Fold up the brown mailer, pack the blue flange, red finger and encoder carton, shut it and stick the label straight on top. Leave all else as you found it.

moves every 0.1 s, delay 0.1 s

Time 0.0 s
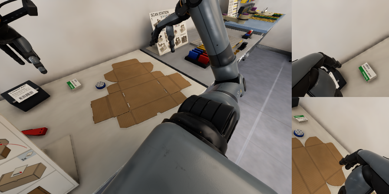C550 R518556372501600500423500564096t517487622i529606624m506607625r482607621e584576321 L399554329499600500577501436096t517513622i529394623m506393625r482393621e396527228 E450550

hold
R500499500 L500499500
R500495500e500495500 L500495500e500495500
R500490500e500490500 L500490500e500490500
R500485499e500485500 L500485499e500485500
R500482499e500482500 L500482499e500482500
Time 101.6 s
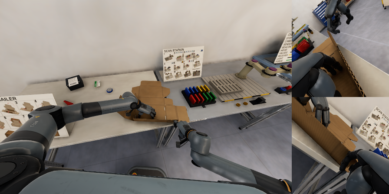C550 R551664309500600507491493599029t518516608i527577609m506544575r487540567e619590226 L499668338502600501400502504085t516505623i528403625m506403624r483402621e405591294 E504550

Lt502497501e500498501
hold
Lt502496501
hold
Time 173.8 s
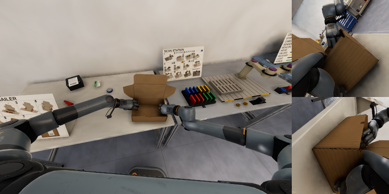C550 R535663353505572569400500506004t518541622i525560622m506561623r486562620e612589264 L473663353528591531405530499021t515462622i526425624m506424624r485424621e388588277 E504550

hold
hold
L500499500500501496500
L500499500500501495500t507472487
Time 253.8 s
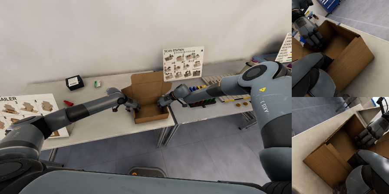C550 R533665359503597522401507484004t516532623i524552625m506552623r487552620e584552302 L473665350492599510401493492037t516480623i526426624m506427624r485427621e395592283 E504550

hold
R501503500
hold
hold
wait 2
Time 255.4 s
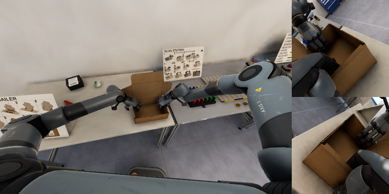C550 R533665359504598519401507485003t516532623i524552625m506552623r487552620e582552303 L473658350492599510401493492058t517490624i527416624m506416625r484415621e394590283 E504550

L504465492500496498500
L507464489500493497500
L511467487500489495500
L516476486501482492500
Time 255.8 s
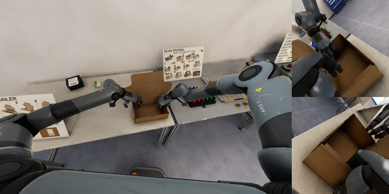C550 R533665359504598519401507485003t516532623i524552625m506552623r487552620e582552303 L476643347495599511401497484070t516497623i527410624m506410624r484410621e390585281 E504550

L521483487502477490500
L523487487503474488500
L524489487504472486500
L525490487504472486500
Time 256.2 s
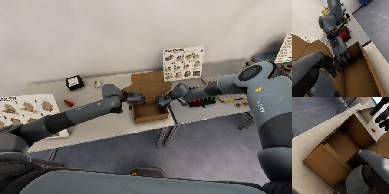C550 R533665359504598519401507485003t516532623i524552625m506552623r487552620e582552303 L485635341507599514414513451070t516497623i527410624m506410624r484410621e387590273 E504550

L524490488504473487500
Rt505531487i498479490m500494498 L519492491503478490500
L513496494502485494500
L507499497501493497500
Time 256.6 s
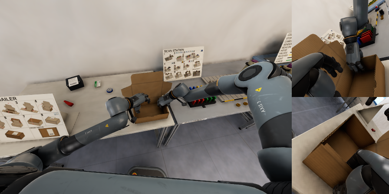C550 R533665359504598519401507485004t516532623i524552625m506552623r487552620e582553303 L494630336517596524440529425070t516497623i527410624m506410624r484410621e396609261 E504550

hold
hold
L501501501500500500500t501500500
Lt517491502i501491499m500496501r500499500
Lt543470496i502477494m500483501r499491500
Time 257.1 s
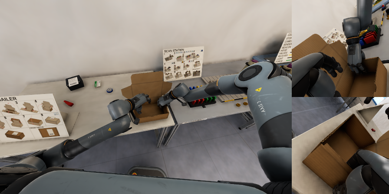C550 R533665359504598519401507485004t516532623i524552625m506552623r487552620e582552303 L495630336518595525444531423070t517497623i527410624m506410624r484410621e399613258 E504550

L500500500t554445479i504463485m500461494r497471495
Lt537428461i504464481m500453485r496462488
Lt496428455i503473480m500463482r496461479
Lt481453470
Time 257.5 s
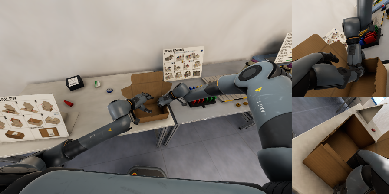C550 R533665359504598519401507485004t516532623i524552625m506552623r487552620e582552303 L496630336518595525444531423055t577444604i531373611m506371620r481382616e399613258 E504550

Lt489484490i500496496m500490491r499493494
Lt496500502i499511511m500502502r500503502
Lt497514510i495540526m500543519r502522514
Lt487527512i492572525m500590504r507571511
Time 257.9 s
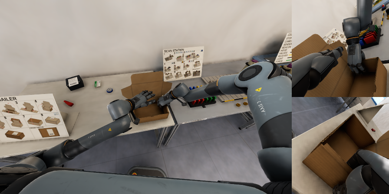C550 R533665359504598519401507485004t516532623i524552625m506552623r487552620e582552303 L495630336518595525444531423027t563401577i533363603m506351606r479362603e399613258 E504550

Lt476539507i492578510m500592465r508591476
Lt468541497i495551499m500554452r505568451
Li498524495m500516469r501526456
Lt487515495i500506498m500502489
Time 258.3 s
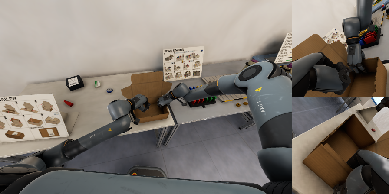C550 R533665359504598519401507485004t516532623i524552625m506552623r487552620e582552303 L495630336518595525444531423000t539439587i524446626m506454587r487456587e399613258 E504550

Lt491506495m500501495r500500494
Lt489503495i501494502
Li501494502
Li501494502
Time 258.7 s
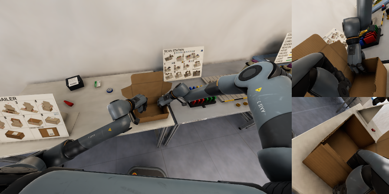C550 R533665359504598519401507485004t516532623i524552625m506552623r487552620e582552303 L495630336518595525444531423000t535452587i523465618m506456575r487460567e399613258 E504550

Li501494502
Li501494502
Li501494502
Li500494502
Li500494502
Li500494502
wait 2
Lt490502494i501483514
Lt490503495i501482514
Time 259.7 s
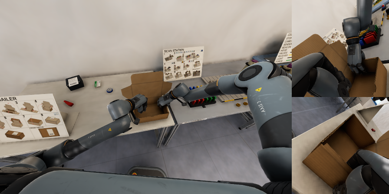C550 R533665359504598519401507485004t516532623i524552625m506552623r487552620e582552303 L495630336518595525444531423000t535452587i522472610m506456575r487460567e399613258 E504550

Lt491503494i501486509
Lt491503495i501490504
Lt491503497i501490504
Lt492503495i501488505
hold
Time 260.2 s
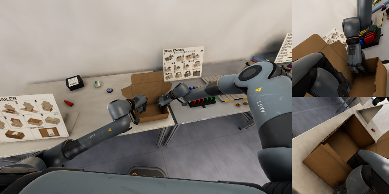C550 R533665359504598519401507485004t516532623i524552625m506552623r487552620e582552303 L495630336518595525444531423000t535457585i523464619m506456575r487460567e399613258 E504550

Lt492502497i501487505
Lt492503496
Lt505503495
Lt507503495i501488505
Lt507501495
Lt506499497
Lt505498497
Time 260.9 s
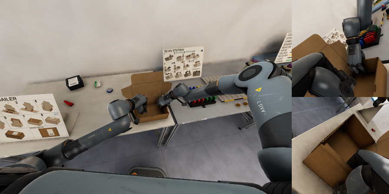C550 R533665359504598519401507485004t516532623i524552625m506552623r487552620e582552303 L495630336518595525444531423000t542459580i523457622m506456575r487460567e399613258 E504550

Li500496502
hold
hold
Lt500499500i500500501
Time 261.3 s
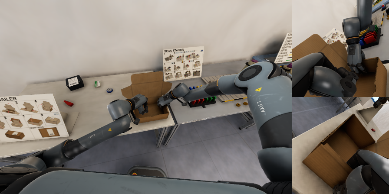C550 R533665359504598519401507485004t516532623i524552625m506552623r487552620e582552303 L495630336518595525444531423000t546457578i523453624m506456575r487460567e399613258 E504550

hold
Rt506531487i498479489m500495498r500496498
hold
hold
L508503502500495500500
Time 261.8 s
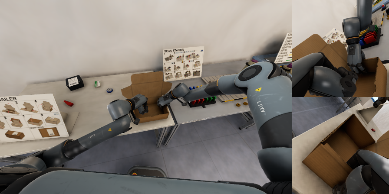C550 R533665359504598519401507485004t517532623i524552625m506552623r487552620e582552303 L495630336518595525444531423000t546456578i523455623m506456575r487460567e399613258 E504550

L517505503501489500500
L529508504502482500500
L539510505503476500500
L544511505503473500500
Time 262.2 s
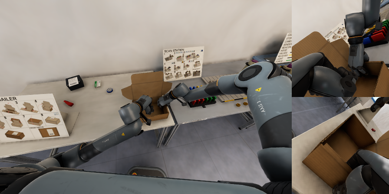C550 R533665359504598519401507485004t517532623i524552625m506552623r487552620e582552303 L504633337513595530461533414000t546456578i523455623m506456575r487460567e411620258 E504550

L545511504503472499500e569515507
L543511504503474499500e559503518
L539512504503477500500e552496520
L532513504503483500500e544494513
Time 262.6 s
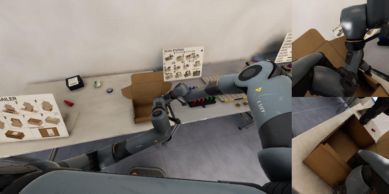C550 R533664359504598519401507485004t517532623i524552625m506552623r487552620e582552303 L522638339501593537497537407000t546456578i523455623m506456575r487460567e440627261 E504550

L525513503502489500500e533495507
L518514503501494500500e518495509
L512514502e506494512
L507511502e501496509
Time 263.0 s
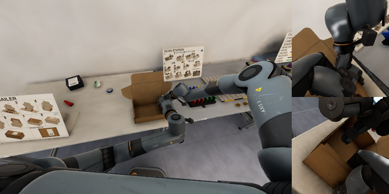C550 R533664359504598519401507485004t517532623i524552625m506552623r487552620e582552303 L532643341495592539512540409000t546456578i523455623m506456575r487460567e454624266 E504550

L505508501
hold
hold
hold
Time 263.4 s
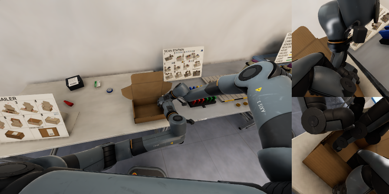C550 R533664359504598519401507485004t517532623i524552625m506552623r487552620e582552303 L534646341495592539511539409000t546456578i523455623m506456575r487460567e455623268 E504550

hold
L500501501
L501502501
L501502501
L502502501
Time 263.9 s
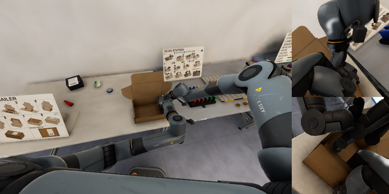C550 R533664359504598519401507485004t517532623i524552625m506552623r487552620e582552303 L534646341495592539511539409000t546456578i523455623m506456575r487460567e455623268 E504550

L501503501
L501504500
L500505500
L500506500499500500500
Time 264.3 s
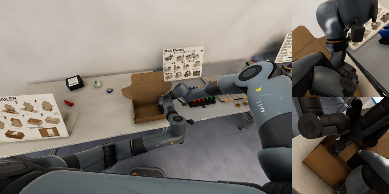C550 R533664359504598519401507485004t517532623i524552625m506552623r487552620e582552303 L535647341495592539511540409000t546456578i523455623m506456575r487460567e456623269 E504550

L500507501
L500509501
L500511501
L499512501
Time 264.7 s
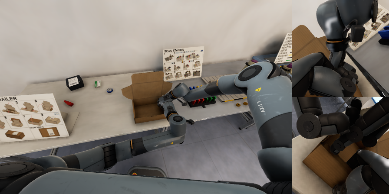C550 R533665359505598519401508485004t517532623i524552625m506552623r487552620e582553304 L535647341496592539512540409000t546456578i523454623m506456575r487460567e456623269 E504550

L499513501
hold
L499513502
hold
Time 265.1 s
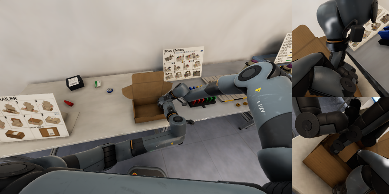C550 R533665360505598519401508485004t517532623i524552625m506552623r487552620e582553304 L535648341496592540512540409000t546456578i523453624m506456575r487460567e456624269 E504550

hold
L498513502
hold
L497514502
hold
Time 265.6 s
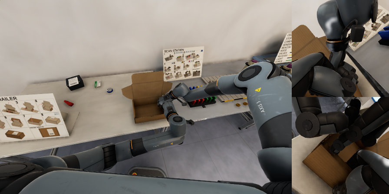C550 R533665359505598519401508485004t517532623i524552625m506552623r487552620e582553304 L535647341496592540512540409000t546456578i523454624m506456575r487460567e456624269 E504550

L497514502
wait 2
Rt504526490i499482492m500496499r500498499
Rt503523492i499485493m500497499
R501504500498500500500t503520493i499486493m500498499r500499500e501505500 L497514502
